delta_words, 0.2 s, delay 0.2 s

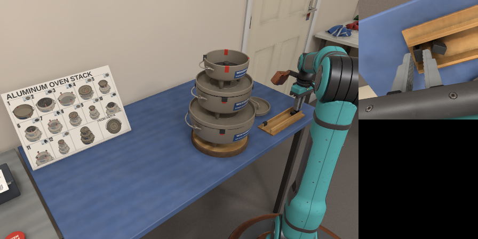R 560 723 1150, 0 100 0, -83 0 -55, 16. Camera 762, -1 57 82, 100 1 0

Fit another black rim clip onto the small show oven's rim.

R down 8 tipaway 0
